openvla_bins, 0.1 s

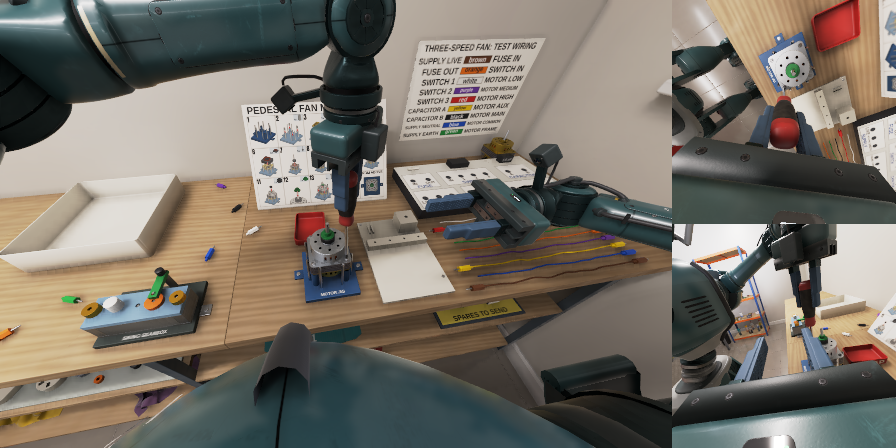R 163 -10 339, -99 12 -12, -16 -70 69, 48. L 18 -44 354, 1 71 70, 49 -62 62, 29. Base. Head -10 45. Camera 473, 0 -71 -71

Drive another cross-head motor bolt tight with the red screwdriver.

128 128 128 128 128 128 112 128 128 128 128 160 160 0 128 128 128 128 128
